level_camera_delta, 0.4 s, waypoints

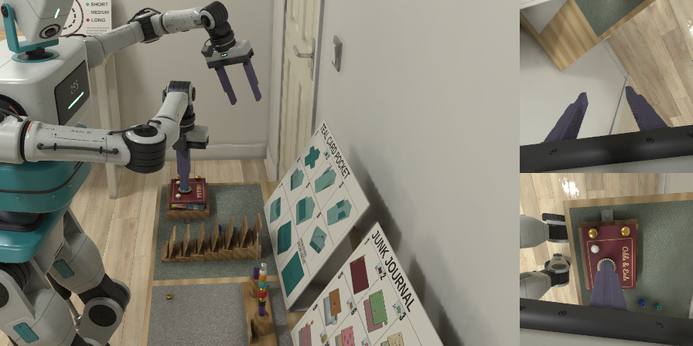R -183 792 1387, 0 100 0, 99 0 -11, 0. L -27 635 1626, 34 94 7, -89 30 34, 70. Base. Camera 865, 1 48 88, 100 -2 0

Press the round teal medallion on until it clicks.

R502488492501502500540 L501501501500500500500 B500500500
